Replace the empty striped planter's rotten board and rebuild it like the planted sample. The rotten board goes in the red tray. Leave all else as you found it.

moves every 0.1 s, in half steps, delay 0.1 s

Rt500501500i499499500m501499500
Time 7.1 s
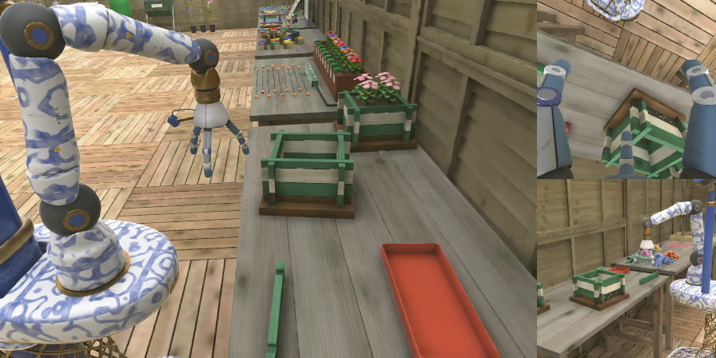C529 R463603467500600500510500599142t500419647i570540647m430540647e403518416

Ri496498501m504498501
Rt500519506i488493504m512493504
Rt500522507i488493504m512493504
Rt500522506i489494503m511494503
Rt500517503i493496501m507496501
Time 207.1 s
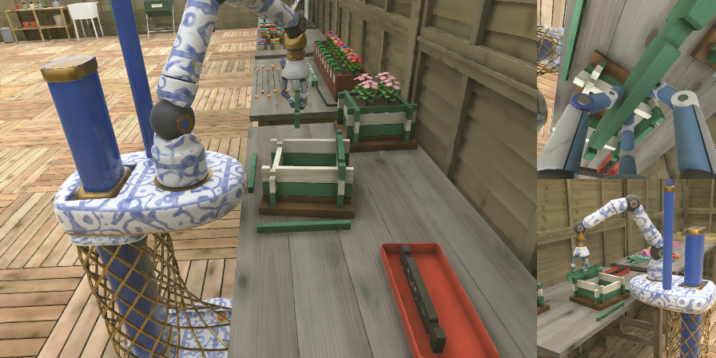C529 R517601556501600501600499493028t500488648i523515647m478515647e463505505

R452516397498506502500
R452524397498506502500
R454530403498506502500
R458534415
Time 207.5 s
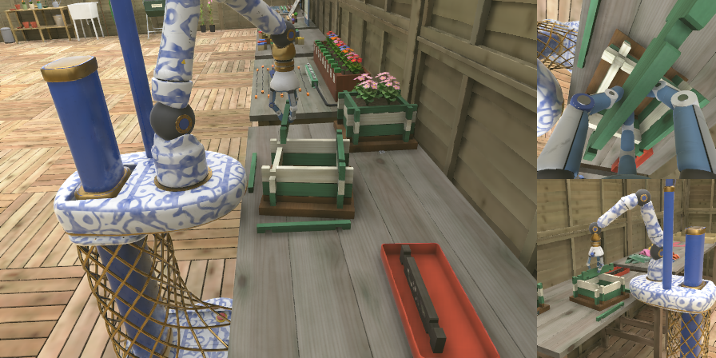C529 R507606535500600501599500489028t500488648i523515647m478515647e454499493

R467536429498504500500
R475534448
R485528468
R494518484
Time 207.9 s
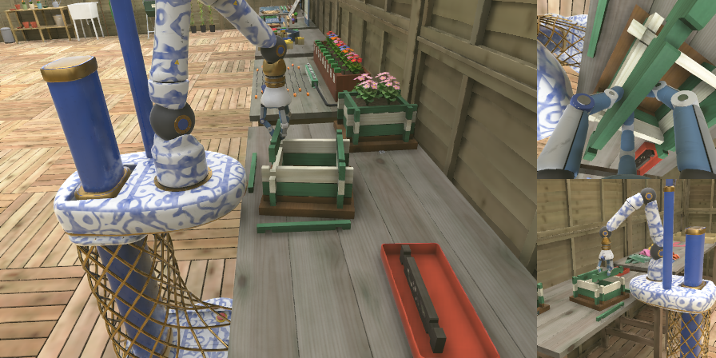C529 R502613524501600501599500487028t500488648i523515647m478515647e451498489

hold
hold
hold
R498510500
R496520498498498500500
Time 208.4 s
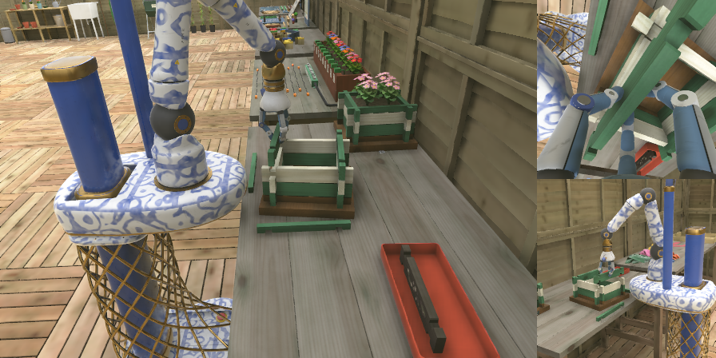C529 R502614523500600500599500487028t500488648i523515647m478515647e451498489

R498524498
R500520500500498500500
R500520500
R500518500
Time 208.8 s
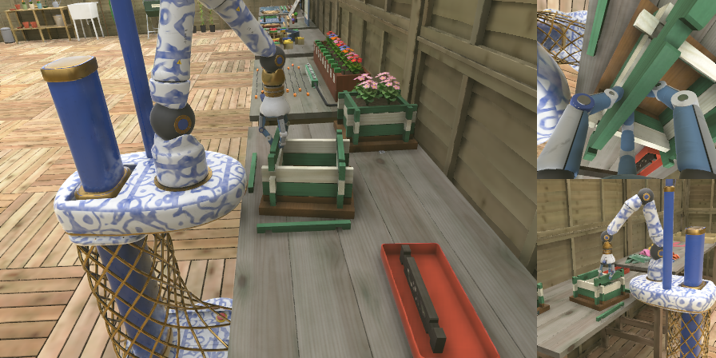C529 R501620523500600499599500488028t500488648i523515647m478515647e454499492

R500516500
R498514498
R498516498
R500514500
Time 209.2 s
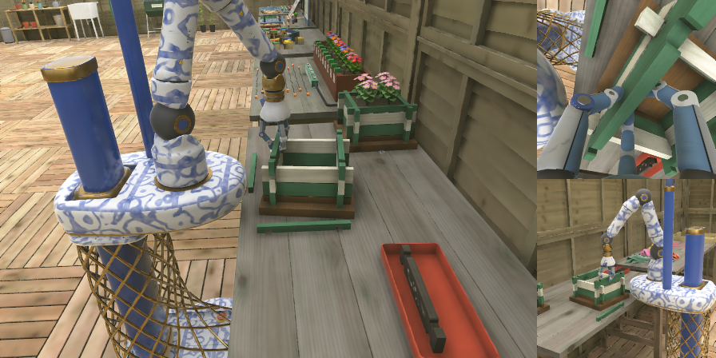C529 R501623522500600500599500488028t500488648i523515647m478515647e456500494

R500508502
R500502500
hold
hold
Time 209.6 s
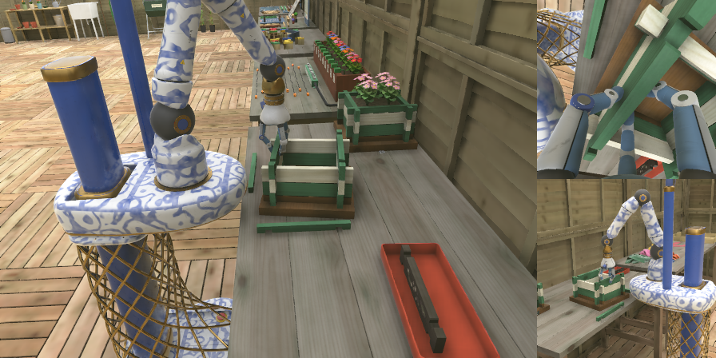C529 R501624523500600500599500488028t500488647i522515647m478515647e457500494

Rt500495499i506503500m494503500
hold
Rt500495499i506503500
R500500500t500495498i507504500m494504500
Rt500494499i507503500m493503500
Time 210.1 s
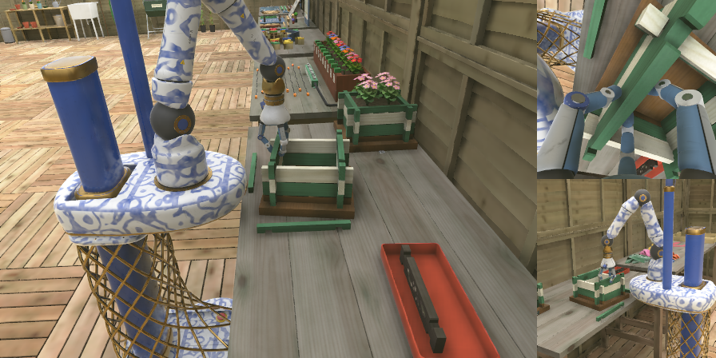C529 R501624522500600500599500488039t500483646i528518647m473518647e457500494

Rt500492500i507503500m492503500
Rt500491501i507503500m492503500
R500500500i506502500m494502500
hold
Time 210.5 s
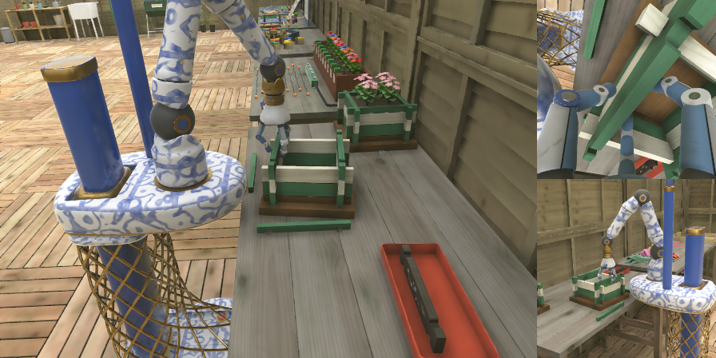C529 R501624523500600500599500488059t500473646i537522647m463522647e457500494

hold
hold
Rm499500500
R500496500
R500484500
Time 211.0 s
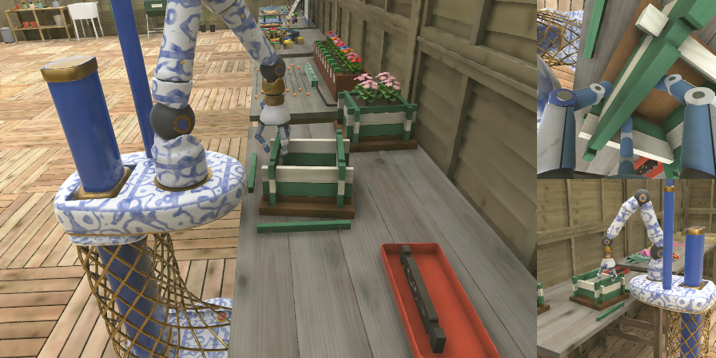C529 R501624523500600500599500488062t500471646i539522647m462522647e457500494

R500468502
R496462506
R490462514
R481468534500498500500
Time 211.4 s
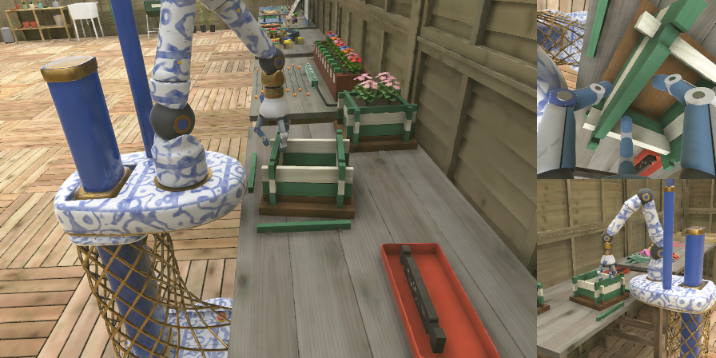C529 R500617524500600500599500488062t500471646i539522647m461522647e452498491

R469474555500494502500
R457488573500494502500
R448504585500494500500
R446524587502494500500
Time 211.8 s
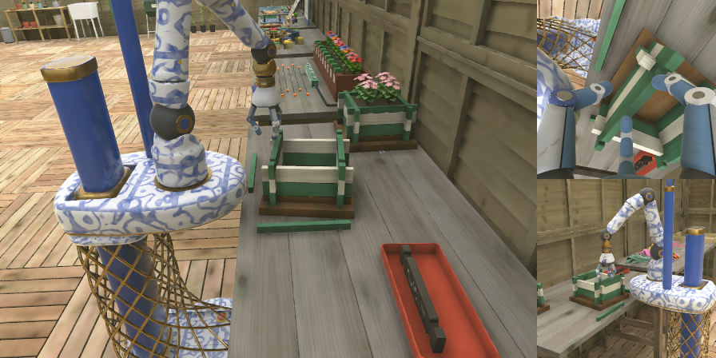C529 R491615540500600499600499493062t500471646i539522647m461522647e451499494

R450542583502492502500
R457562575502494502500e519524570
R463578563502496500500
R471590547502496500500
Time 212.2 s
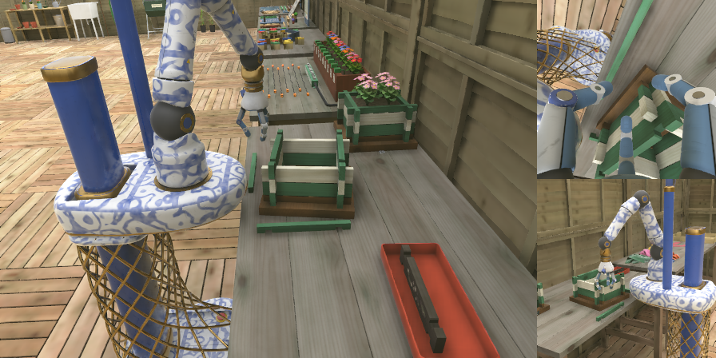C529 R483626554500600499600500496062t500471646i539522647m461522647e455504508

R481594532
R488590520502498500500
R492580512
R496560504
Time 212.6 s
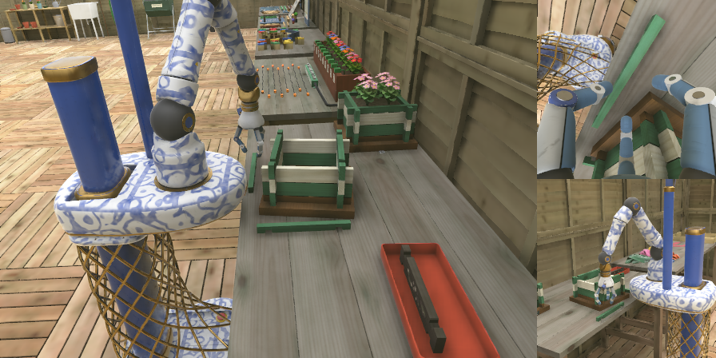C529 R479645559500600499600500498062t500471646i539522647m461522647e460513522

R500542500
R502522498
hold
hold
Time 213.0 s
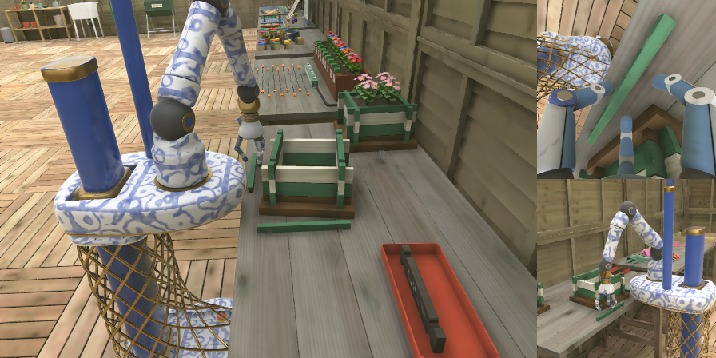C529 R479651559500600500600500498062t500471646i539522647m461522647e462516526

R500500500
R500502500
R498512500
R498522500
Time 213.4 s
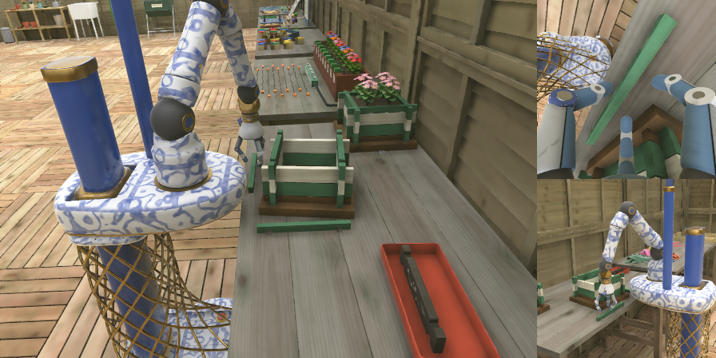C529 R479652559500600500600500498062t500471646i539522647m461522647e463517527

R498528500
R498528498
R496524498
R494522498
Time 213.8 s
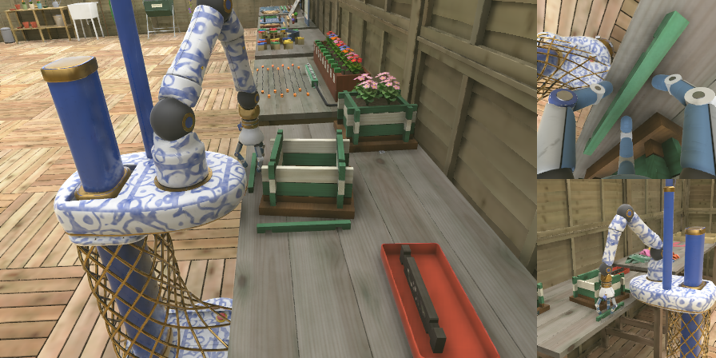C529 R479658559500600500600500498062t500471646i539522647m461522647e464520530

R496512500
R498504500
Ri501500500
hold
Rt500506501i493495500m507496500
Rt500505502i494495501m506497501
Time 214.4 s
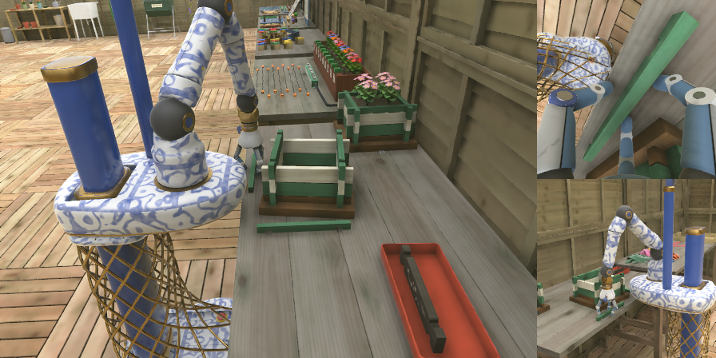C529 R478659559500600500600500498063t500471646i539523647m461522647e464521531

Rt500505502i495496501m505497501
Rt500505501i497498500
Rt500506501i498498500
R502504500500498500500t500506501
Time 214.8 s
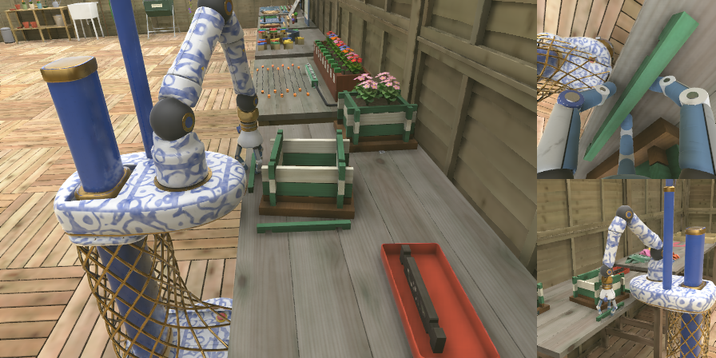C529 R478658559499600500600501498050t500477649i533519647m466519648e464521531

Rt500506501i499499500
Rt500507500
Rt500509499
Rt500512497
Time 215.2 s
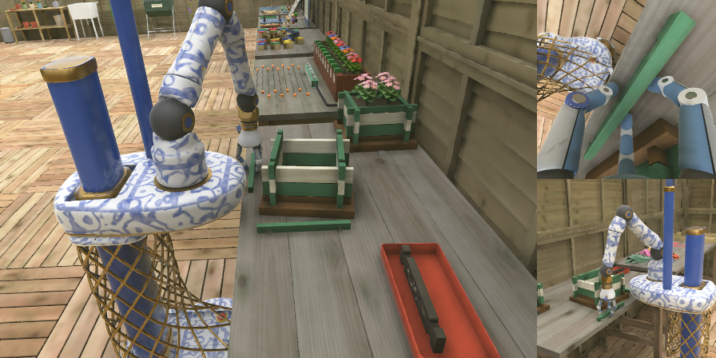C529 R478658559499600500600501499047t500481650i532518647m467519648e465521531

Rt500512496
hold
Rt500505498i499498500m501499500
R502500498i497496500
